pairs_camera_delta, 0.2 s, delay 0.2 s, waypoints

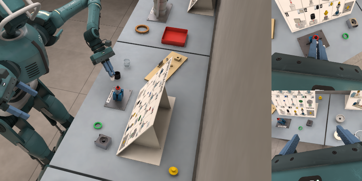R -373 47 1020, 74 50 46, 4 64 -77, 110. L -119 -86 1438, 46 88 11, -76 45 -46, 4. Base. Camera 1092, 1 -71 -70

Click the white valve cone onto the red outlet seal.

R: position x=+0 y=+0 z=+0 | L: position x=+4 y=+3 z=-2 rotation rx=+0.1 ry=-0.6 rz=-0.3 grip=-4 | base forward=+0 left=+0 turn_left=+0.0
